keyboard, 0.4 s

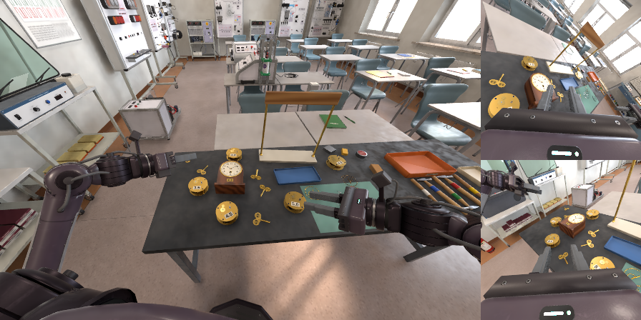R 199 387 250, -75 43 51, 60 11 79, 38. L -172 366 406, 71 33 62, 67 -58 -46, 30. Base. Camera 628, 0 68 73, 100 0 0

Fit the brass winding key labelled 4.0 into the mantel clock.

R> a23 f39 w15 k5 q6 l13 L> d20 f5 k13 e7 l1
